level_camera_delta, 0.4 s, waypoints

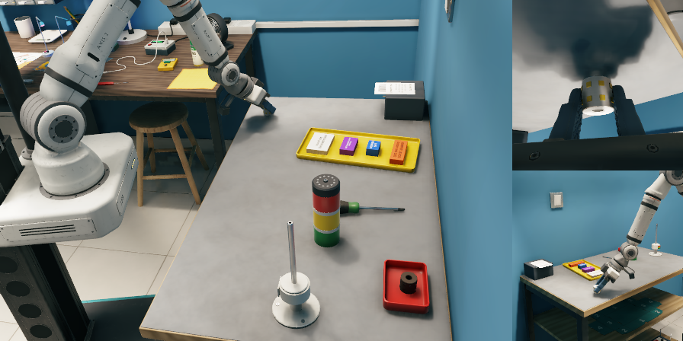R -30 714 1375, 49 76 42, -65 1 76, 29. Camera 748, -5 57 82, 100 9 0

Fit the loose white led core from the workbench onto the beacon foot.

R502443453500500501496
